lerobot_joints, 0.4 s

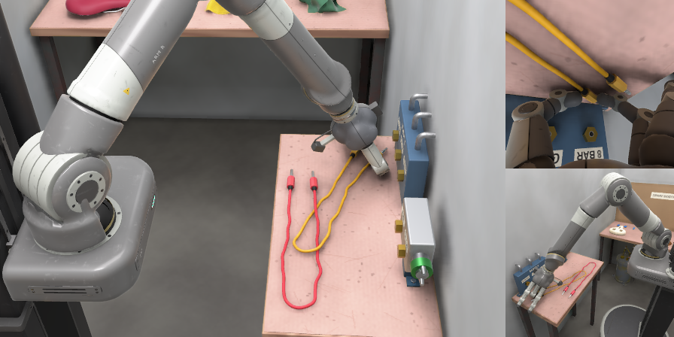R joints -50 46 -13 102 6 5 -71, 609 405 9, 45 21 -87, -29 95 7, 23, tips 0 -25 158, 30 125 157, 0 22 160, -30 125 157. Torso joints 774. Camera 422 -754 969, -6 76 -65, 100 5 -4
{"j1.pos": -49.9, "j2.pos": 45.6, "j3.pos": -13.4, "j4.pos": 102.1, "j5.pos": 5.5, "j6.pos": 5.4, "j7.pos": -71.2, "grip.pos": 15, "thumb_x.pos": 0.0, "thumb_y.pos": -24.7, "thumb_z.pos": 158.3, "index_x.pos": 30.3, "index_y.pos": 124.6, "index_z.pos": 156.9, "middle_x.pos": 0.0, "middle_y.pos": 21.7, "middle_z.pos": 160.3, "ring_x.pos": -30.3, "ring_y.pos": 124.6, "ring_z.pos": 156.9, "t1.pos": 774.2}

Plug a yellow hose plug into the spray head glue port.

{"j1.pos": -49.6, "j2.pos": 46.0, "j3.pos": -13.2, "j4.pos": 102.1, "j5.pos": 5.6, "j6.pos": 4.9, "j7.pos": -71.1, "grip.pos": 0, "thumb_x.pos": 0.0, "thumb_y.pos": -11.5, "thumb_z.pos": 150.0, "index_x.pos": 30.3, "index_y.pos": 117.5, "index_z.pos": 163.0, "middle_x.pos": 0.0, "middle_y.pos": -1.6, "middle_z.pos": 145.9, "ring_x.pos": -30.3, "ring_y.pos": 117.5, "ring_z.pos": 163.0, "t1.pos": 774.2}
